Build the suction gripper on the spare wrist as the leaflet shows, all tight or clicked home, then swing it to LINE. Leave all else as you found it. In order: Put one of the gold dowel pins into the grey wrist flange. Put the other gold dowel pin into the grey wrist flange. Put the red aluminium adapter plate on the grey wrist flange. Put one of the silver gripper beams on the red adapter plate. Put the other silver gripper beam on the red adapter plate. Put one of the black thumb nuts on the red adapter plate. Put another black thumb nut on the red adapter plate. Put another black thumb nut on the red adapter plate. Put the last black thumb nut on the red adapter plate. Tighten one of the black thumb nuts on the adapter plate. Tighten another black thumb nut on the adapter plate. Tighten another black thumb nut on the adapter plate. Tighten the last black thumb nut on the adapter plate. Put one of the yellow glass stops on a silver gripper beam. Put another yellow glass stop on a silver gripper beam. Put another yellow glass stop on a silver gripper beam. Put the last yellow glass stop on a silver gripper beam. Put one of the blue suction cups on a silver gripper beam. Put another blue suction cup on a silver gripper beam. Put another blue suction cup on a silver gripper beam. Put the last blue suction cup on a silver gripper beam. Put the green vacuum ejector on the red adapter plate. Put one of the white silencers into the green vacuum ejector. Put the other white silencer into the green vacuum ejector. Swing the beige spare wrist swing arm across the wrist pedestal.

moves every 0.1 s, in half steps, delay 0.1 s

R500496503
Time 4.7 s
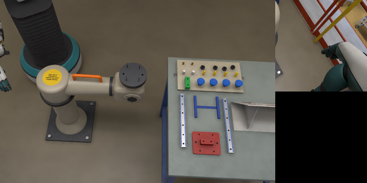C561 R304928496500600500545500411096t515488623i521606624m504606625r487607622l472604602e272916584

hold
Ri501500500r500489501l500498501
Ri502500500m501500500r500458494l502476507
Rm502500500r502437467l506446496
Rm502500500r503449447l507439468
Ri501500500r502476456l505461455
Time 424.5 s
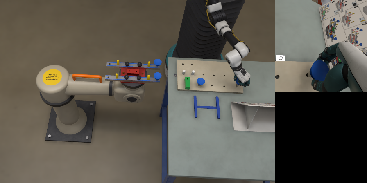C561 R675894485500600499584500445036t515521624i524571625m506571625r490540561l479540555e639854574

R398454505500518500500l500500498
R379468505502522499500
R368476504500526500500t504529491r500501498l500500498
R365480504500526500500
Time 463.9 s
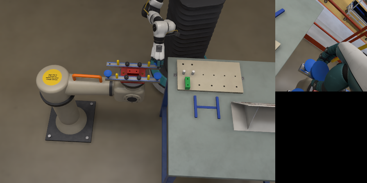C561 R544875504500600500482500402036t515520624i523571625m506572625r490542556l478542551e532862600

R373496531500578500500
R373496531500578500500
R372498533501576502500
R373496531501576502500
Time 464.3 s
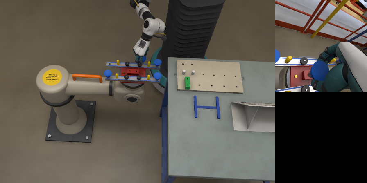C561 R518875510501600500434500425036t515520624i523571625m506572625r490542556l478542551e516849605

R373496531500578503500
R375498530498578501500
R378504530500574500500
R389514528500566500500
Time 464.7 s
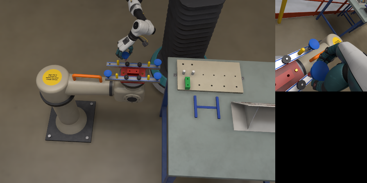C561 R492875516500600499405500468036t515520624i523571625m506572625r490542556l478542551e509841605

R402532525501558502500
R429550519501544502500
R457566511501530502500
R481562506
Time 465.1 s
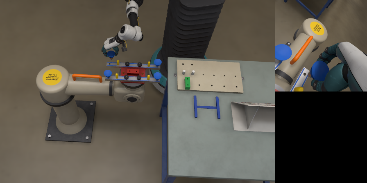C561 R474883521501600500400501504036t515520624i523571625m506572625r490542556l478542551e514845599

R497542503498504501500
R504518502
R504504502
hold
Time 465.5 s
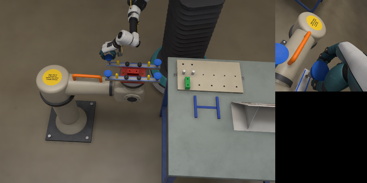C561 R472891521500600500400500508036t515520624i523571625m506572625r490542556l478542551e517848599

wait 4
R503496500
hold
hold
hold
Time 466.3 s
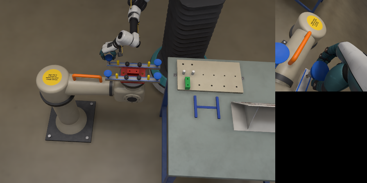C561 R472891521500600499400500508036t515520624i523571625m506572625r490542556l478542551e517848599

R503504500503502497500
R504510499505502496500
R504514499
R501512502t501528492i499486497r500501500
hold
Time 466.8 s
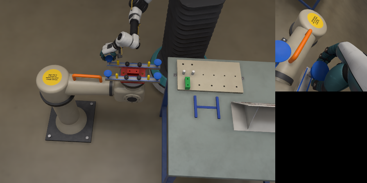C561 R472893520502600502400502509036t515520624i523571625m506572625r490542556l478542551e520850596

R503502503
hold
hold
hold
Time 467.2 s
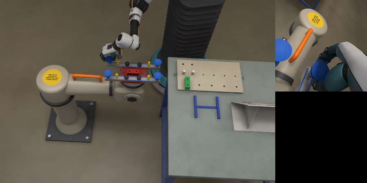C561 R472895520502600501400502509036t515520624i524571625m506572625r490543556l478542551e520850596

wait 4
R501500502
R501506502
R501510502
R501510502
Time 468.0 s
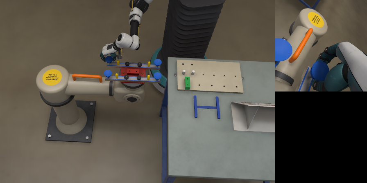C561 R472896521502600502400502509036t515520624i524571625m506572625r490543556l478542551e521851596

R503508500
R504508502t503528492
R504510502
R501508502
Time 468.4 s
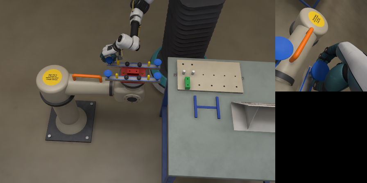C561 R472897520501600501400501509036t514520624i524571625m506572625r490543556l478542551e521851596

R501508502500500497500
hold
hold
hold
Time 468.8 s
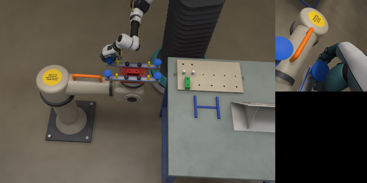C561 R472897520502600501400502509036t514520624i524570625m506571625r490543556l478542551e521851596

R503498500t504529492
R503492500
R503492500
hold
hold
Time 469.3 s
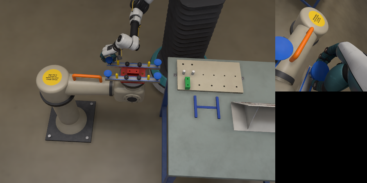C561 R472897520502600501400502509036t515520624i524570625m506571625r490543556l478542551e521851596

R503494500t502515497i499493498m500492498
R503498500t499500500i500499500m500499500
Rt500498500i500502500m500502500
Rt500496500i500504500m500504500
Rt501491500i500511500m500510500r500499502l500499501
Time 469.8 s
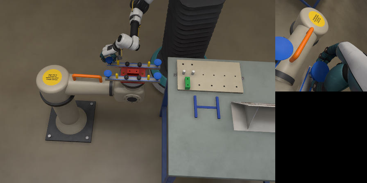C561 R472897520502600501400502509041t514517624i524573625m506574626r490543556l478542551e521851596

R501492502i500510500m500510500r500498504l501497503
R503476503t500496500m500506500r500499503l500499504
R507458502500496500500i500502500r500499506l500499503
R526452496500482500500l500501504
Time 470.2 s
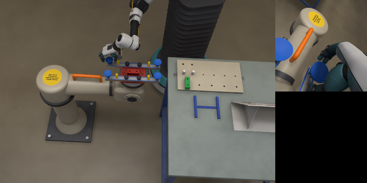C561 R473893520502600501400502508058t515510624i524583625m507583626r490541560l478540554e519849597

R550458488500464500500t500502500i500499500m500499500r500499505l501499505
R579472481500444500500r500500502
R599482477500430500500r500500502
R611490472500420500500m500499500
